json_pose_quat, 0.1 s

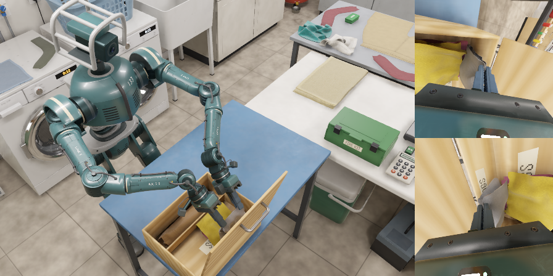R 701 -67 948, 70 8 -71, -71 2 -70, 2. L 701 29 946, 69 -8 -72, 72 0 70, 4. Base. Camera 1146 -585 2084, -48 50 -72, 75 66 -4
{"right": {"position": [0.701, -0.067, 0.948], "rotation": [0.296, -0.657, 0.651, -0.239], "gripper": 0.002}, "left": {"position": [0.701, 0.029, 0.946], "rotation": [0.292, 0.666, 0.644, 0.238], "gripper": 0.004}, "base": [0.000, 0.000, 0.000]}

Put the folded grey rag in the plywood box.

{"right": {"position": [0.687, -0.067, 0.940], "rotation": [0.284, -0.661, 0.657, -0.226], "gripper": 0.000}, "left": {"position": [0.686, 0.030, 0.938], "rotation": [0.279, 0.671, 0.649, 0.226], "gripper": 0.000}}
